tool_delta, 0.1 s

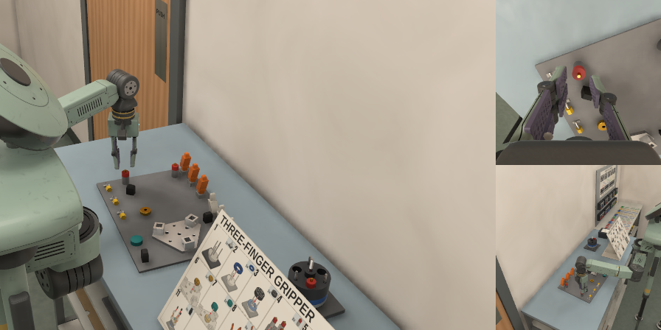R -284 925 1492, 0 100 0, 99 0 11, 31. Base. Camera 1014, 5 52 85, 100 -9 0

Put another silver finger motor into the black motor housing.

R500501513
